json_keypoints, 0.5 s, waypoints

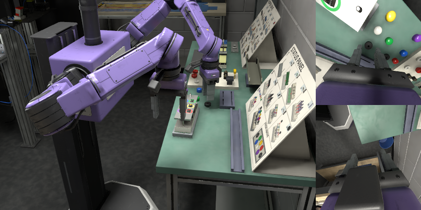R 420 -259 182, 0 0 -100, 100 6 0, 70. L 466 125 54, 0 0 -100, -50 87 0, 39. Camera 662 -1039 672, -29 82 -49, 95 31 -4
{"right": {"points": [419.2, -259.4, 301.9, 374.8, -262.2, 181.7, 464.3, -256.4, 182.0]}, "left": {"points": [466.6, 124.5, 174.3, 451.7, 150.3, 54.4, 481.1, 99.6, 54.2]}}

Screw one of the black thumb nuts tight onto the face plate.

{"right": {"points": [419.3, -259.4, 301.8, 374.9, -262.2, 181.7, 464.4, -256.4, 181.9]}, "left": {"points": [466.0, 126.0, 135.9, 451.1, 151.7, 16.1, 480.5, 101.0, 15.8]}}
